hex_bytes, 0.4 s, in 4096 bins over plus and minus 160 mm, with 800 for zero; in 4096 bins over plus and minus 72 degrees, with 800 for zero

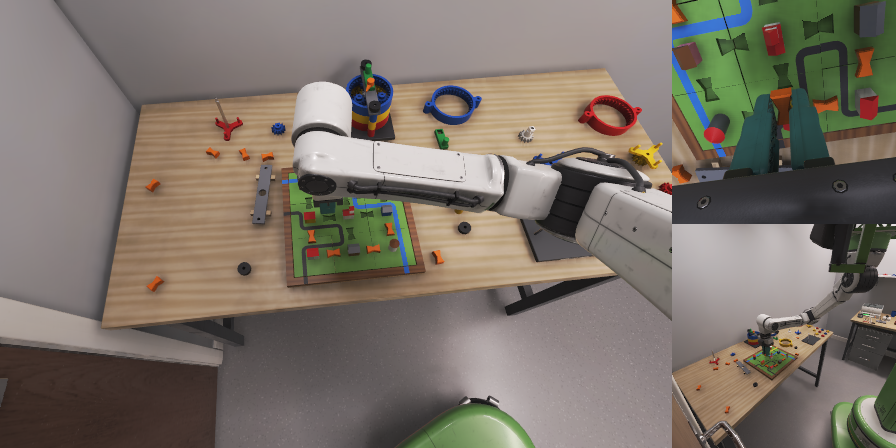R -17 560 305, 0 100 0, 11 0 -99, 15. Base. Head -30 65. Camera 646, 0 91 42, 100 0 0

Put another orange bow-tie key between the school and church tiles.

7FD7FE83E800800800E76800800800800800
